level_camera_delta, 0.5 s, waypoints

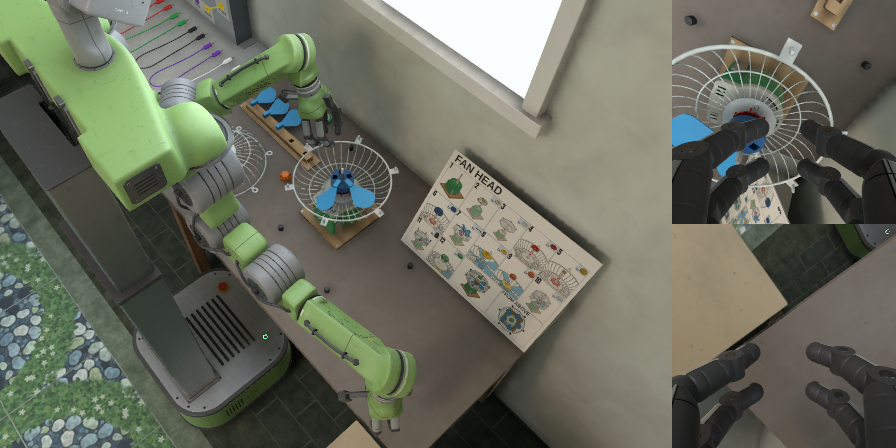R 95 1251 328, 0 100 1, -12 -1 99, 36, tips 19 -26 147, 18 26 146, -18 26 147, -18 -26 147. L -20 1109 964, 27 96 -10, 38 -1 92, 24, tips 18 20 147, 18 -20 147, -18 -20 147, -18 20 147. Base. Camera 1350, 0 84 54, 100 0 0

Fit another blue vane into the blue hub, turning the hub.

R500500499500500500501t500500500i500500500m500500500r500501500 L435534611502436501501t500499500i500499500m500500500r500500500 B500500500
